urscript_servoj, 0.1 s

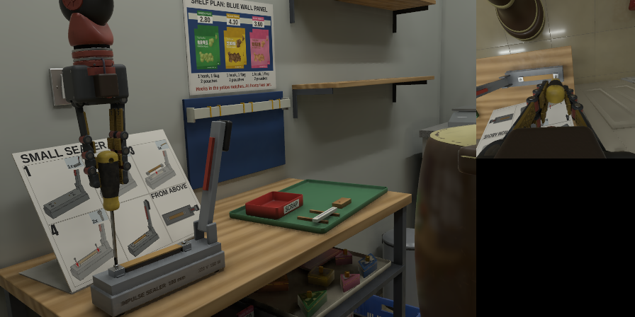R joints -52 32 25 73 0 50 -145, 447 532 242, -1 -1 -100, -28 96 -1, 30. Torso joints 354. Camera -318 636 380, 90 -41 -17, -42 -90 -5
servoj([-0.9047, 0.5564, 0.4430, 1.2787, 0.0020, 0.8678, -2.5256])
rq_move(196)
set_torso([0.354])

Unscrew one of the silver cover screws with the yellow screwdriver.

servoj([-0.9070, 0.5692, 0.4366, 1.2635, -0.0006, 0.8868, -2.0282])
rq_move(213)
